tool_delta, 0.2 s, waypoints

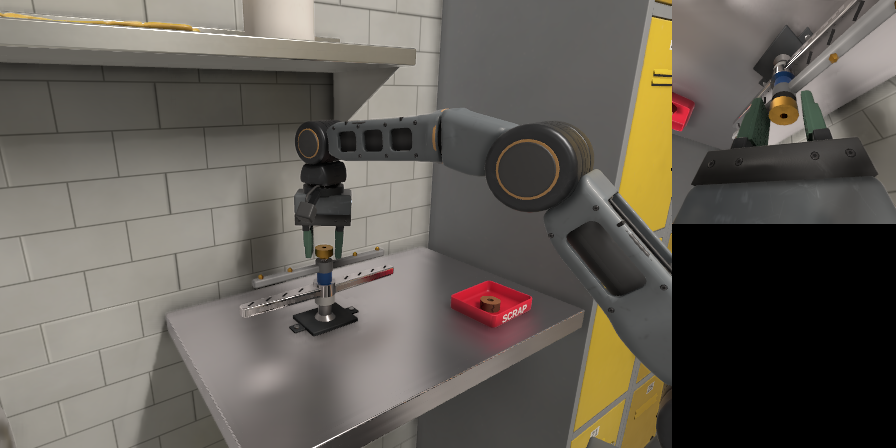R -23 258 709, -1 100 0, -100 -1 5, 41. Base. Camera 400, 0 29 96, 100 1 0

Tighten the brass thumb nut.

R500500499500500445500 B501500500
